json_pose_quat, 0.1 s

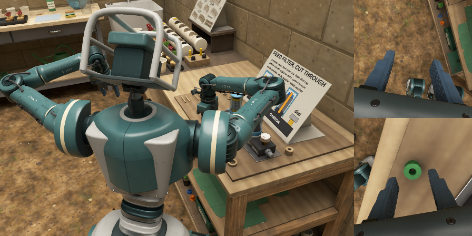R 491 -135 63, 0 0 -100, 93 -38 0, 43. L 406 272 235, 34 0 -94, 0 -100 0, 51. Base. Camera -613 -270 834, 81 20 -55, 22 -98 -4
{"right": {"position": [0.491, -0.135, 0.063], "rotation": [0.001, -0.829, -0.559, 0.000], "gripper": 0.043}, "left": {"position": [0.406, 0.272, 0.235], "rotation": [0.002, -0.985, -0.001, -0.172], "gripper": 0.051}, "base": [0.000, 0.000, 0.000]}

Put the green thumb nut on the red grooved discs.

{"right": {"position": [0.489, -0.135, 0.044], "rotation": [0.001, -0.830, -0.558, -0.002]}}
